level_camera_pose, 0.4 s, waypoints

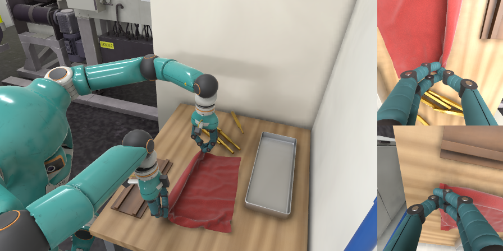R -69 658 474, 19 98 -8, 14 5 99, 0, tips 0 7 141, 12 -5 144, -12 -5 144. L 59 641 732, 1 100 -1, -92 2 38, 0, tips 0 2 145, 12 -7 147, -12 -1 145. Base. Camera 1583, 1 60 80, 100 -1 0
R483664368519598492514505599000t500500500i500500500m500500500 L515660433501600499408502538000t500500500i500500500m500500500 B500500500

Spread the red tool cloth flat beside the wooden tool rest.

R486668367517598493513505599000t500512491i500486491m500488493 L518666432500600499408501538000t500476485i500522489m500516491
